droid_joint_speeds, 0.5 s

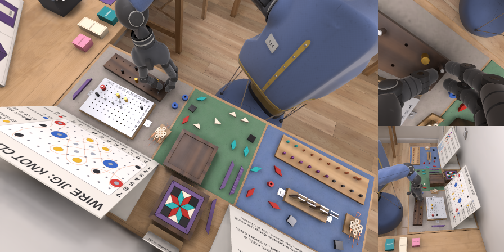R joints 134 36 -116 117 -62 40 23, 623 -91 42, -11 23 -97, -87 45 21, 9, tips 0 -16 176, 15 16 179, -15 15 178. Torso joints 324. Base. Camera 757 255 634, -22 -26 -94, -86 50 6

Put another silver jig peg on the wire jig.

[0.00, 0.00, 0.00, 0.00, 0.00, 0.00, 0.00, 1.00, 0.000, 0.012, 0.000, 0.000, -0.015, -0.001, 0.000, -0.013, 0.000, 0.000, 0.000, 0.000, 0.000]
